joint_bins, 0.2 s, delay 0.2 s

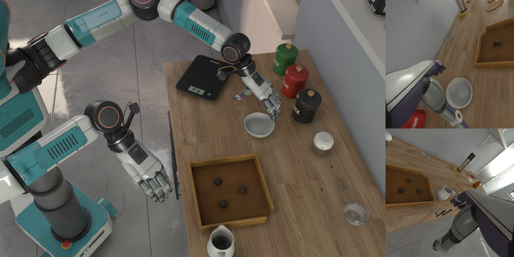R joints 111 13 -92 94 -110 85 -99, 555 75 204, 0 0 -100, 100 0 0, 93, tips 15 -10 122, 21 103 119, 4 105 123, -13 105 119, -28 101 98. L joints -49 120 31 69 121 -39 -7, 612 520 112, -1 0 -100, -100 0 1, 93, tips 15 27 113, 21 -121 108, 4 -122 112, -13 -122 109, -30 -117 86. Torso joints 395. Camera 928 -247 1027, -37 50 -79, 80 60 0

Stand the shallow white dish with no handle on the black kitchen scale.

128 128 128 128 128 128 128 255 128 128 128 128 128 128 128 128 128 128 128 128 128 128 128 122 130 132 121 132 127 123 255 128 128 128 128 128 128 128 128 128 128 128 128 128 128 128 128
